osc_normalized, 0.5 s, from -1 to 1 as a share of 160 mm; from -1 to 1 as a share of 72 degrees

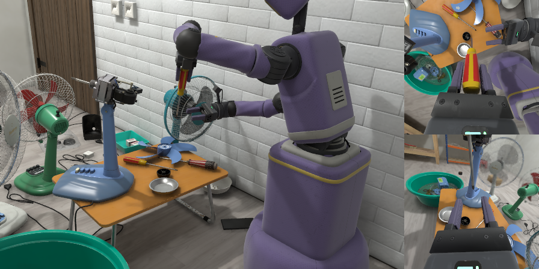R 494 112 520, 30 95 0, 91 -28 31, 36. L 474 178 680, 25 -4 -97, -56 -82 -10, 30. Camera -560 1122 1053, 65 -66 -39, -70 -71 3

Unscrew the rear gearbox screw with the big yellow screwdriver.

[0.000, 0.001, 0.000, 0.000, 0.000, 0.000, -0.05, -0.080, 0.159, 0.554, 0.110, 0.036, -0.252, 0.99]
